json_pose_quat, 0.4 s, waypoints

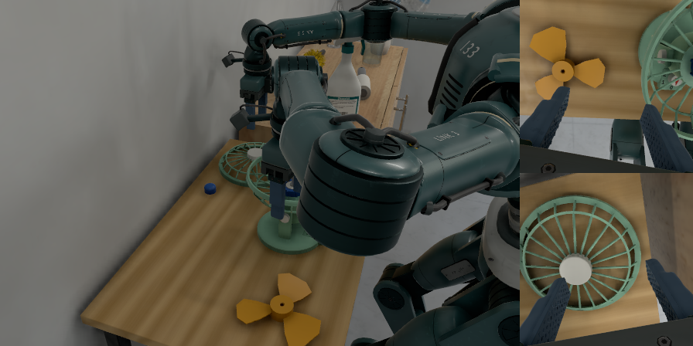R 573 -96 117, 0 0 -100, 14 -99 0, 74. L 322 263 188, 0 0 -100, -4 -100 0, 70. Base. Camera 93 811 633, 38 -74 -56, -88 -47 1
{"right": {"position": [0.573, -0.096, 0.117], "rotation": [0.001, 0.998, 0.070, 0.000], "gripper": 0.074}, "left": {"position": [0.322, 0.263, 0.188], "rotation": [0.002, 1.000, -0.021, 0.001], "gripper": 0.070}, "base": [0.000, 0.000, 0.000]}

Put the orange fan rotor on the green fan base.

{"right": {"position": [0.573, -0.097, 0.118]}, "left": {"position": [0.296, 0.334, 0.108], "rotation": [-0.001, 0.999, -0.033, -0.002]}, "base": [-0.001, 0.000, 0.000]}
